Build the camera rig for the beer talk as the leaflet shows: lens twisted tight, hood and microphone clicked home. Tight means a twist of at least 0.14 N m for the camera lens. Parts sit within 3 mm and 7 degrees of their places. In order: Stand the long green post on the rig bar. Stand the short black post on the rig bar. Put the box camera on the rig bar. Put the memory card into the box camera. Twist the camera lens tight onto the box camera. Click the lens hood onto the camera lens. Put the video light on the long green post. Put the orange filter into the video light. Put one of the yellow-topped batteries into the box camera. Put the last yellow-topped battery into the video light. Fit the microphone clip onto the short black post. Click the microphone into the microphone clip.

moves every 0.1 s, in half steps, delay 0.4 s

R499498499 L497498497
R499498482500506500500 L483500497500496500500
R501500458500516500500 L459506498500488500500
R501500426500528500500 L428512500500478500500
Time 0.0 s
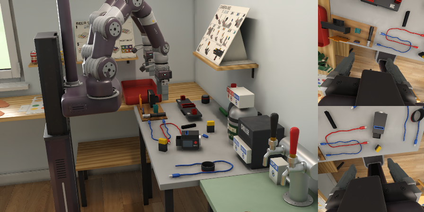C519 R502632666500600500523500403094e472518638 L484625764500600500523500403094e450517730

R503498400500538500500 L401516501500472500500
R506498383500544500500 L387520501500468500500
R506500377499546499500 L385520502501466501500
R508500376499548499500 L401518501501470501500
R508500376497548500500 L426512502501478501500
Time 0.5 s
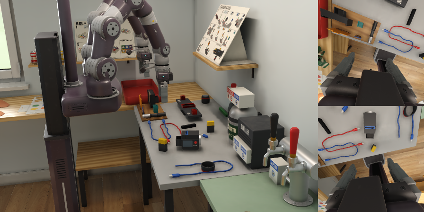C519 R503632652500600500504500400094e472515630 L470628765500600500536499407094e444515731

R506500374497548500500 L456506501500488503500
R506500374497548500500 L482502498
R508500376497548500500
R509498374497548500500
R508498376497546500500
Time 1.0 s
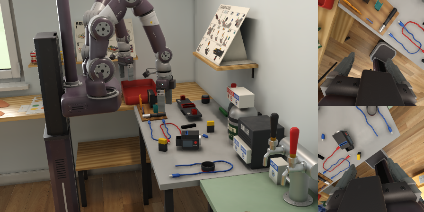C519 R504632619500600501461501408094e472513613 L448632766501600500556499417094e434515734

R505500381497544500500
R506500400497538500500
R504498424497528500500
R502498453496518501500
hold
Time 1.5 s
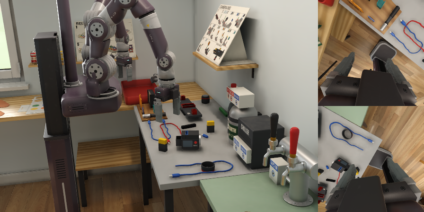C519 R506632587500600502426501433094e474514597 L448632765500600500557500418094e434515734

hold
hold
hold
hold
L497498500
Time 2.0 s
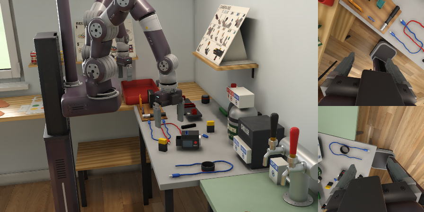C519 R507632576499600500417500444094e474515592 L448632765500600500557500418094e434515734

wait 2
L499498499
B501503498
B504509493
B508519486
B513529480
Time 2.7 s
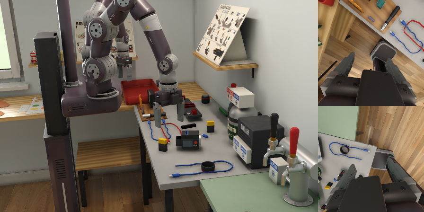C519 R507632577500600500417499444094e474515592 L447632765500600500557500418094e434515734

B517537473
B521544468
B524551463
B526556459
B528559456
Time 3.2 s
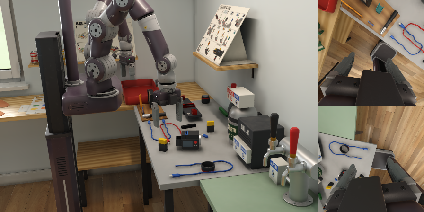C519 R505633582500600500415500448094e473515601 L454632773500600500553500415094e441515745

B529561455
B529562455
B529561455
B528559457
B526555460
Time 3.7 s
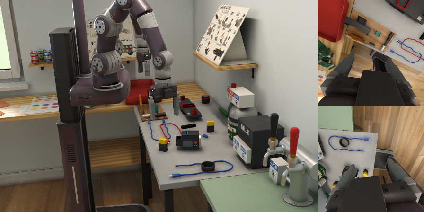C519 R502632603500600500407500463094e473515625 L483632800500600500538500407094e464515772

B523550464
B519543468
B516535474
B512527480
B508518487
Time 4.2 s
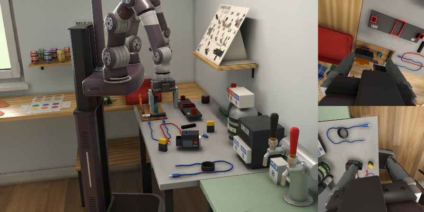C519 R502632623499600500403499478094e477515649 L515632821500600500523500403094e491515796

hold
hold
hold
hold
hold
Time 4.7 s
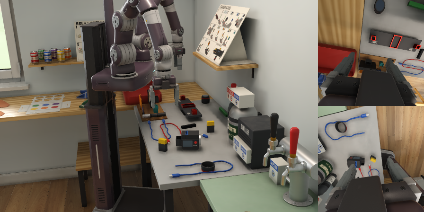C519 R503632631499600500401499484094e480515658 L529632828499600500517500401094e503514804

hold
hold
hold
hold
R499502499 L499502499
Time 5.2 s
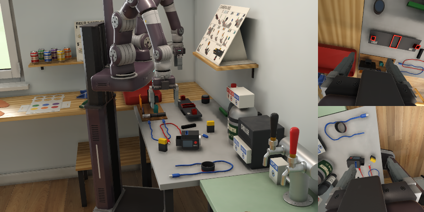C519 R503632631499600500401499484094e480515658 L528632827500600500517500401094e503515804

R500514500e500514500 L500514500e500514500
R499530501e499530501 L499530501e499530499
R499538501e497540503 L499538501e497540497
R499534499e497536503 L499534499e497536497
R499522499e499524501 L499522499e499524499
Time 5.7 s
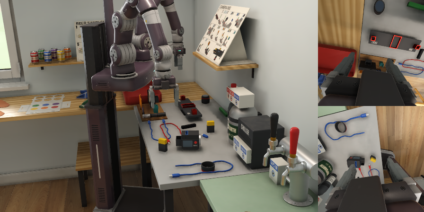C519 R503633630500600500401500484094e480516658 L528633827500600500517500401094e503516804

hold
hold
hold
hold
hold
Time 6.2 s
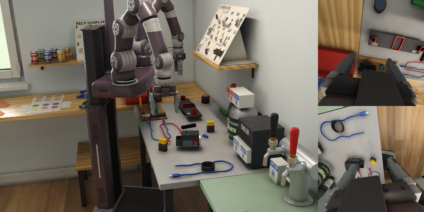C519 R503641631499600500401499484094e480524658 L528641827500600500517500401094e502523804

L516510488496488504472
L536524474489472508500
L556538460483458511500
L570546452479446515500
L579550446476440515500
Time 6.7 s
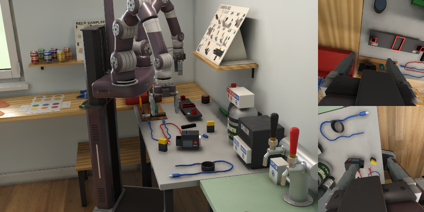C519 R503641631500600500401500484094e480523658 L529642826499600499520499402092e504524804

L582552443476440515500
L583550442476440515500
L583550442476438515500
L584550443474438514500
L584550443474438514500
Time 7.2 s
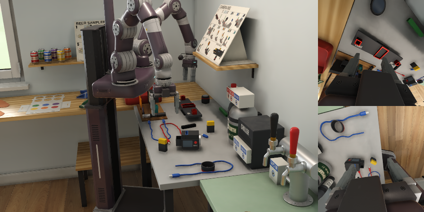C519 R503641631499600500401499484094e480523658 L548654813490597477564488424066e524538808

L586548445477438514500
L586550445477438514500
L584550446476438512500
L576550449477442511500
L552548461484460507500
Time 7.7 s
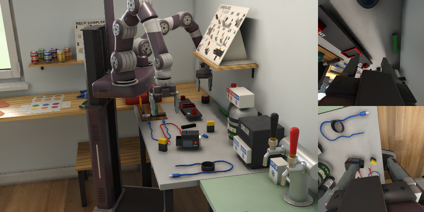C519 R503641631499600500401499484094e480523658 L571668798496588452596490473066e539559810

L527544474491480503500
L510526487
L501508496
hold
hold
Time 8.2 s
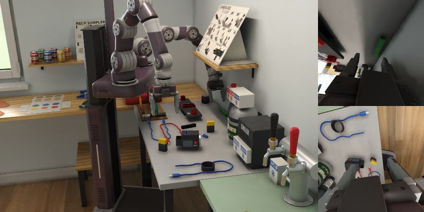C519 R503641631499600500401499484094e479523658 L588682787509579439599499514066e546578808

hold
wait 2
L499518496
L500538492
L500546486
L500540486
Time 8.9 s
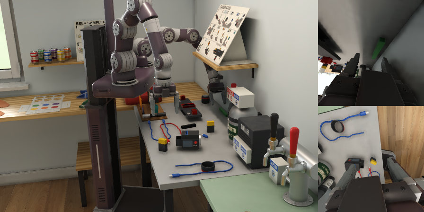C519 R503641631499600500401499484094e480523658 L588682786510579440599498514066e546579807

L500526492
L499510496
L499502499
hold
hold
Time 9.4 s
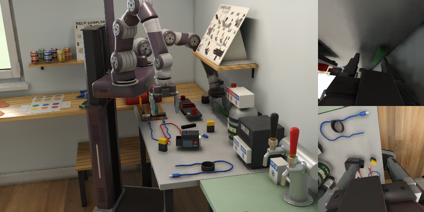C519 R503641631499600500401499484094e480523658 L588692784510579439599499514066e548588806

L497498500501500501494
hold
L500498500500500500494
L500498500
L497498500500500500494
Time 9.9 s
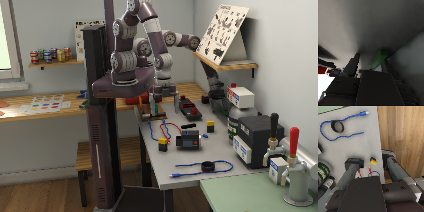C519 R503641631499600500401499484094e480523658 L588693783510579440599499514060e548589806

hold
L497498500500500500494
hold
L500498500500500500494
hold
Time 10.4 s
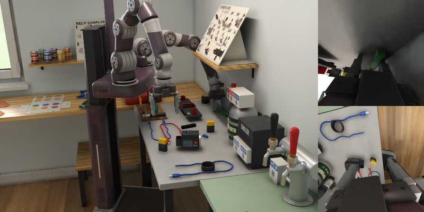C519 R503641631499600500401499484094e480523658 L588693783510579440599499514043e548589806

L499498499501500499494
hold
L497498500500500500494
hold
L499498501500500500494
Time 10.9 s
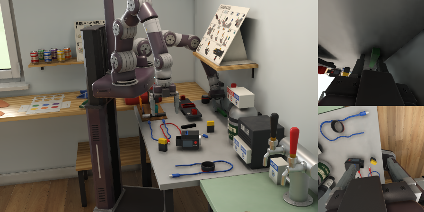C519 R503641631499600500401499484094e480523658 L588693783510580440599499514031e548589805

hold
L500498500499500499494
hold
L497498500500500500494
hold
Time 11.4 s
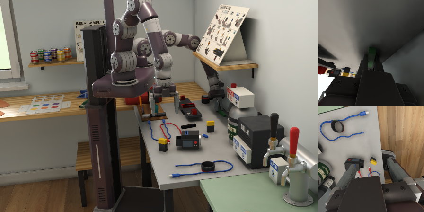C519 R503641631499600500401499484094e480523658 L588693783510580440599499514019e548589806

hold
hold
L486476500
L470454501503502500500
L450436515514514497500
L433426531524526496500
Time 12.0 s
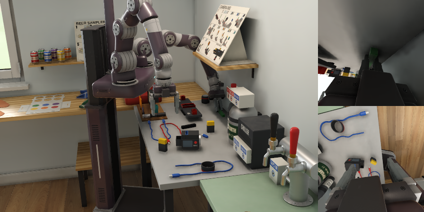C519 R503641631499600500401499484094e480523658 L588693783510579440599499514015e548589806

L423418544530532496500
L417416550533534496500
L419416551533534496500
L419416551533534496500
L417416552533536496500
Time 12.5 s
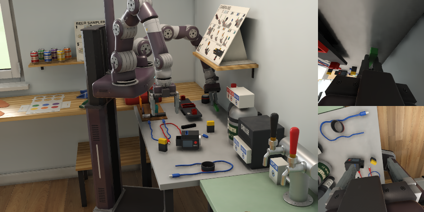C519 R503641631499600500401499484094e480523658 L577679788506586449600495503015e542565806

L420416552535536496500
L423418552534532498500
L427424548531530498500
L443440539525524498500
L461458526517518497500
